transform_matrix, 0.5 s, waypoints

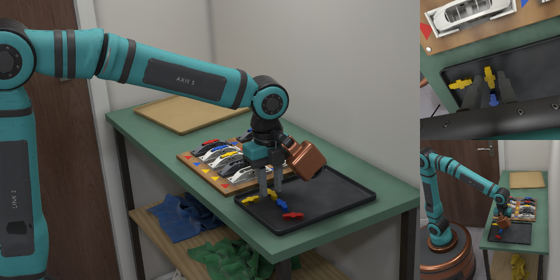R 628 -115 27, 0 0 -100, 100 -1 0, 28. Camera -30 -1305 761, 36 84 -40, 90 -43 -9
matrix: 0.010 1.000 -0.001 0.628 1.000 -0.010 -0.001 -0.115 -0.001 -0.001 -1.000 0.027; gripper: 0.028

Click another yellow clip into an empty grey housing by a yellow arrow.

matrix: 0.010 1.000 0.000 0.628 1.000 -0.010 -0.001 -0.115 -0.001 0.000 -1.000 0.026; gripper: 0.000
